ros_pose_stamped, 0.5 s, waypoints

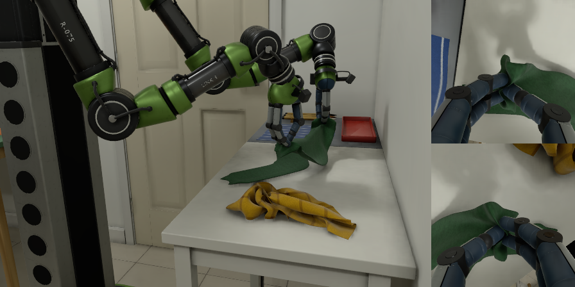R 529 42 914, 1 1 -100, -68 -73 -1, 0, tips 0 -7 145, 12 4 147, -12 4 146. L 602 308 913, 1 1 -100, 19 -98 0, 0, tips 0 8 145, 12 -3 147, -12 -4 147. Base. Camera 659 -854 1154, -31 91 -27, 95 32 -4
right_pose: {position: {x: 0.5294, y: 0.0421, z: 0.9135}, orientation: {x: -0.931, y: 0.366, z: -0.002, w: 0.005}}
right_gripper: {position: 0.0000}
right_thumb: {thumb_x: 0.0000, thumb_y: -0.0074, thumb_z: 0.1454}
right_index: {index_x: 0.0115, index_y: 0.0042, index_z: 0.1469}
right_middle: {middle_x: -0.0115, middle_y: 0.0039, middle_z: 0.1463}
left_pose: {position: {x: 0.6017, y: 0.3085, z: 0.9126}, orientation: {x: -0.995, y: -0.096, z: -0.003, w: 0.003}}
left_gripper: {position: 0.0000}
left_thumb: {thumb_x: 0.0000, thumb_y: 0.0081, thumb_z: 0.1449}
left_index: {index_x: 0.0115, index_y: -0.0028, index_z: 0.1467}
left_middle: {middle_x: -0.0115, middle_y: -0.0037, middle_z: 0.1466}
base: {forward: 0.0000, left: 0.0000, turn_left: 0.000}

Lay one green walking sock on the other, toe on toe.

right_pose: {position: {x: 0.4503, y: 0.0580, z: 0.8635}, orientation: {x: -0.930, y: 0.368, z: 0.001, w: -0.003}}
right_thumb: {thumb_x: 0.0000, thumb_y: 0.0181, thumb_z: 0.1301}
right_index: {index_x: 0.0115, index_y: -0.0164, index_z: 0.1354}
right_middle: {middle_x: -0.0115, middle_y: -0.0150, middle_z: 0.1362}
left_pose: {position: {x: 0.5131, y: 0.3211, z: 0.8626}, orientation: {x: -0.996, y: -0.086, z: 0.001, w: 0.003}}
left_thumb: {thumb_x: 0.0000, thumb_y: -0.0171, thumb_z: 0.1305}
left_index: {index_x: 0.0115, index_y: 0.0175, index_z: 0.1355}
left_middle: {middle_x: -0.0115, middle_y: 0.0168, middle_z: 0.1355}
base: {forward: 0.0000, left: -0.0001, turn_left: 0.000}
